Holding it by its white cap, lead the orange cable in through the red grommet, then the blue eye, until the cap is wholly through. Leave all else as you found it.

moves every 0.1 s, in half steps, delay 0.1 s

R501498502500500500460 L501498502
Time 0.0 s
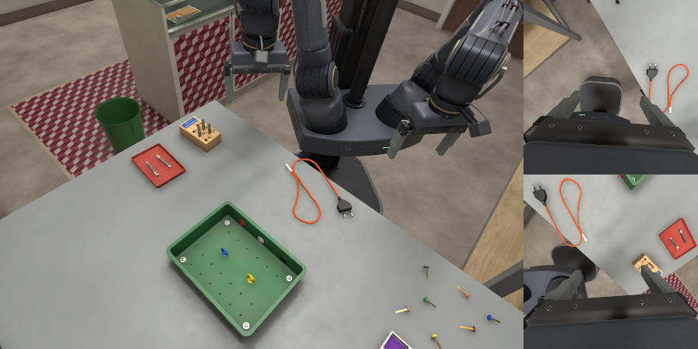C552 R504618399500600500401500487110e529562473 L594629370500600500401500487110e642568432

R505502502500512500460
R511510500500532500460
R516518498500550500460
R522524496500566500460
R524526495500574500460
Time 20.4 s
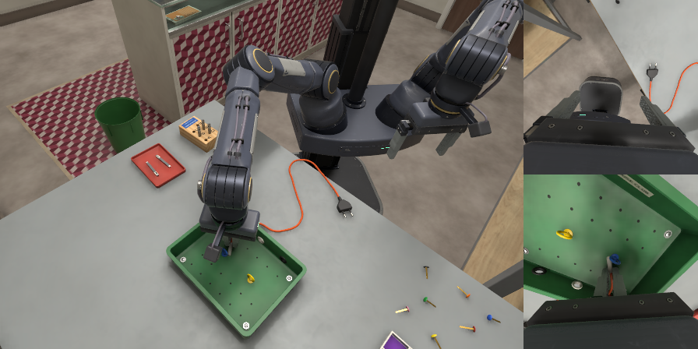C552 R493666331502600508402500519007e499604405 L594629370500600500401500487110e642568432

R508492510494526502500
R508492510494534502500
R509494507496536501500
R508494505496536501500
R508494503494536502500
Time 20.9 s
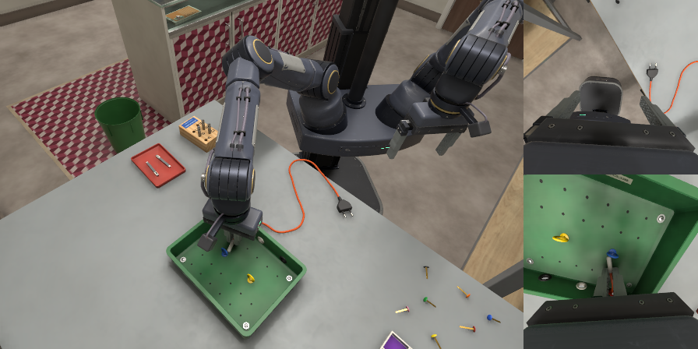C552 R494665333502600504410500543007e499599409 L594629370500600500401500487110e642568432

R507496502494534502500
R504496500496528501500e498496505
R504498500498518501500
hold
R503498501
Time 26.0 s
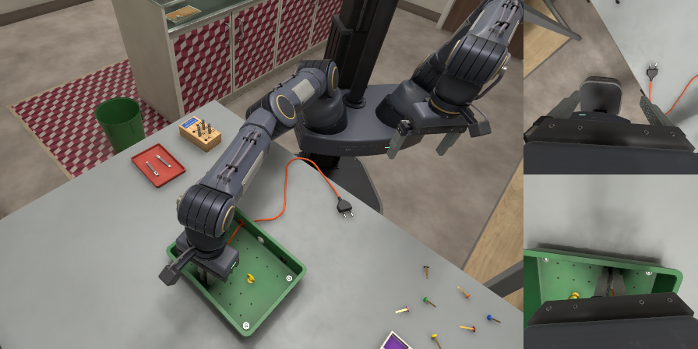C552 R481666310495600492414500551007e513620387 L594629370500600500401500487110e642568432

hold
hold
hold
hold
hold
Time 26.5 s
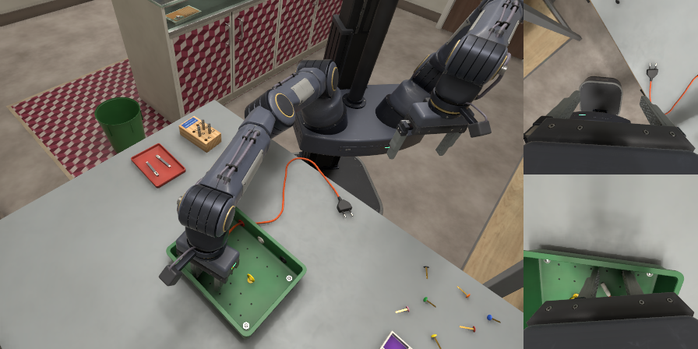C552 R481666310495599491414500551042e512619388 L594629370500600500401500487110e642568432

hold
hold
R501484504
R502466506499500503500
R508446510497500503500
R511426517496500501538
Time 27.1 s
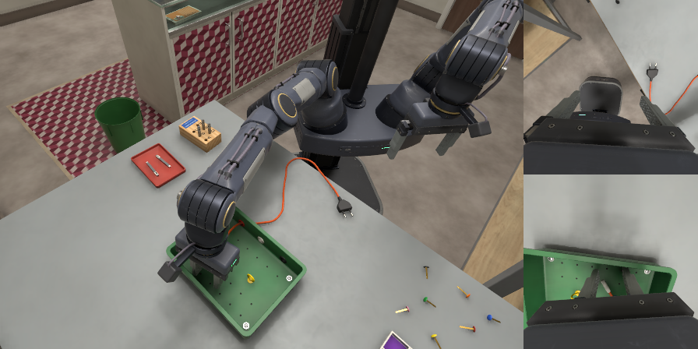C552 R482660310493599490414500551042e513616389 L594629369500600500401500487110e642568432

R517416528
R522412536
R525414544502500499500
R525424542504500499500
R521444533
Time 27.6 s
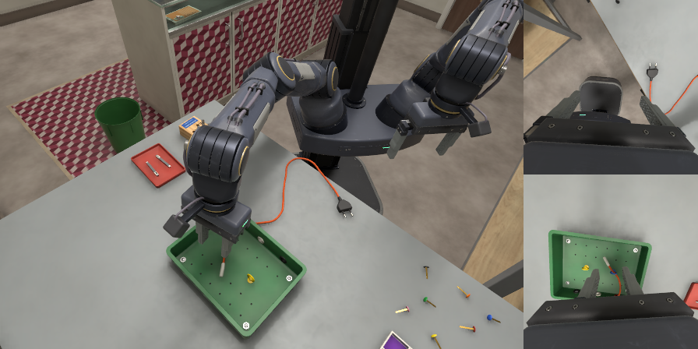C552 R487638319494599490414500551042e511600398 L594629370500600500401500487110e642568432

R515464522e497488510
R507482512e496500501
hold
hold
hold
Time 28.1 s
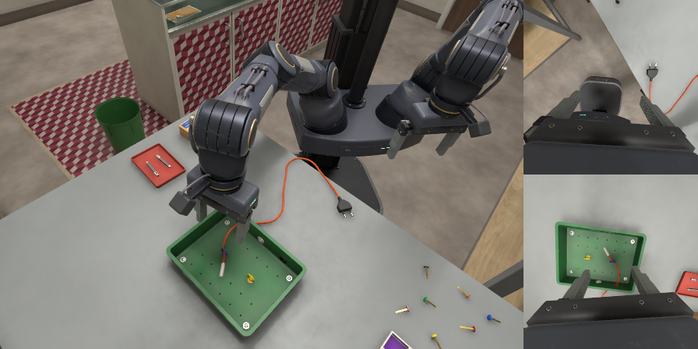C552 R488634322494599491414500551080e510598400 L594629370500600500401500487110e642568432

hold
hold
hold
hold
hold
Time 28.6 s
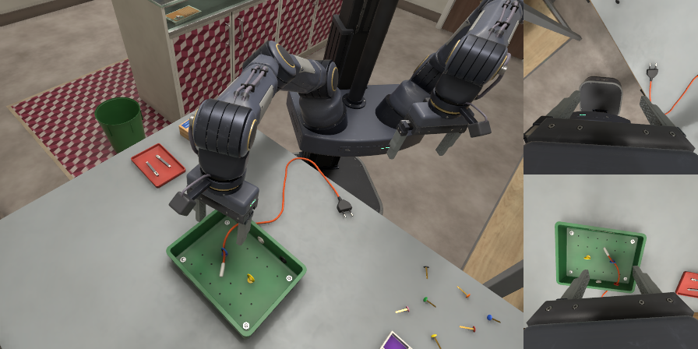C552 R488634322494599491414500551080e510598400 L594629370500600500401500487110e642568432

hold
hold
hold
hold
hold
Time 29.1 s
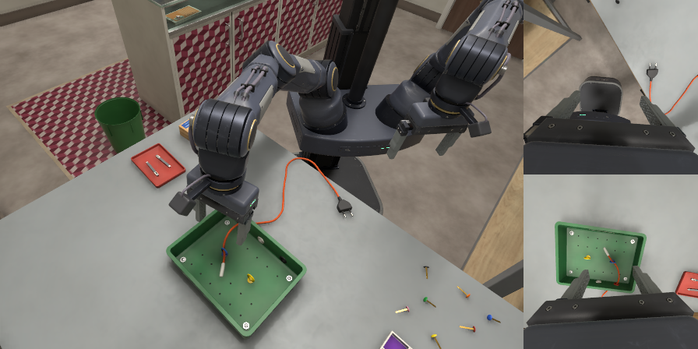C552 R488634322494599491414500551080e510598400 L594629370500600500401500487110e642568432

done
